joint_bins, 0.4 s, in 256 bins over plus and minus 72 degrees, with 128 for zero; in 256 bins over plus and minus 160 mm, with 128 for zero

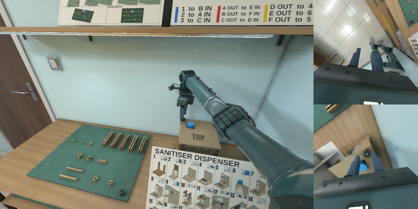R joints 71 29 -33 36 41 -101 134, 612 -416 259, 0 0 -100, 63 -77 0, 34. L joints 144 82 -117 125 111 -108 44, 308 350 430, 0 0 -100, 0 -100 0, 31. Torso joints 501. Base. Head -24 30. Camera 112 -37 673, 79 -35 -50, -41 -91 0

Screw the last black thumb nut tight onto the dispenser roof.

115 130 126 169 138 112 131 91 128 128 128 128 128 128 128 71 129 128 128 128 128 128
